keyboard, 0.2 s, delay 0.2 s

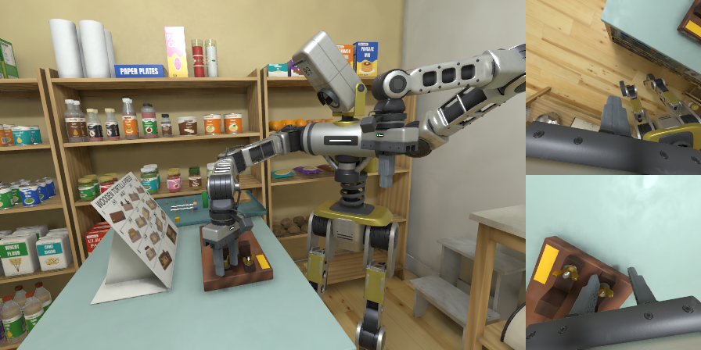R -109 366 642, 0 100 0, -51 0 -86, 47. L 272 152 601, 0 100 0, -45 0 89, 0. Base. Camera 439, -1 20 98, 100 4 0

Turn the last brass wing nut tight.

R> a13 w3
